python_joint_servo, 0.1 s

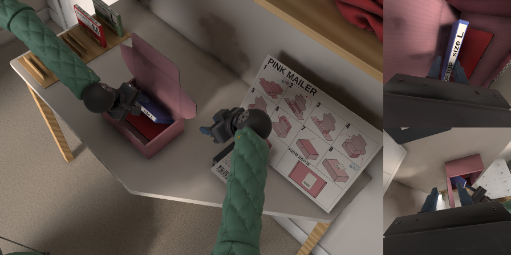R joints 113 49 -113 91 -34 62 -68, 842 -203 174, -5 71 -71, -100 -7 0, 45. L joints 110 33 -109 120 58 -77 8, 759 38 104, 66 4 -75, -74 -5 -67, 29. Torso joints 444. Base. Camera 347 -704 1185, 36 43 -82, 76 -65 0
right.servo_j([1.965, 0.855, -1.966, 1.584, -0.602, 1.085, -1.192])
right.gripper.move(0.045)
left.servo_j([1.921, 0.576, -1.896, 2.102, 1.004, -1.348, 0.140])
left.gripper.move(0.029)
torso.move(0.444)
base.move(0.000, 0.000, 0.000)

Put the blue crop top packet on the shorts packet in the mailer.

left.servo_j([1.919, 0.576, -1.880, 2.050, 1.176, -1.322, 0.051])
left.gripper.move(0.069)
